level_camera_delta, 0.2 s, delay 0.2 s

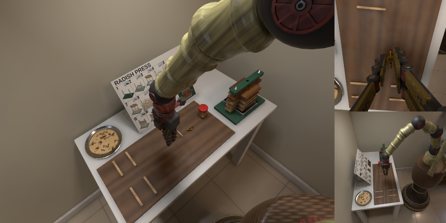R -49 663 387, -1 100 0, 72 1 -69, 14. Camera 801, -6 78 62, 100 8 0

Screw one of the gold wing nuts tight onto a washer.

R586471561500531499486
